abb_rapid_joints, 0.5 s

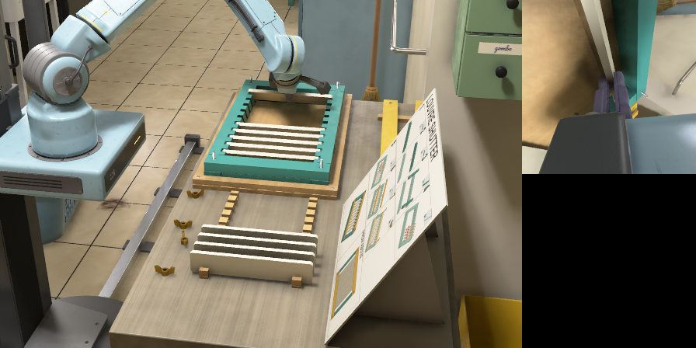R joints -47 51 -45 106 64 83 109, 541 267 61, -1 64 -77, 1 77 64, 7. Torso joints 512. Base. Camera 752 -1459 773, -14 87 -47, 99 16 0
MoveAbsJ [-46.9,50.8,-44.9,106.3,64.3,83.2,109.3], vmax, fine, tool0;
g_MoveTo 6.6;
Set_torso [511.9];
Set_base [0.0,0.0,0.0];

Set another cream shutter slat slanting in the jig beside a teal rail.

MoveAbsJ [-47.7,52.6,-44.1,105.7,66.8,82.2,109.4], vmax, fine, tool0;
g_MoveTo 0.0;
Set_base [0.0,0.1,0.0];
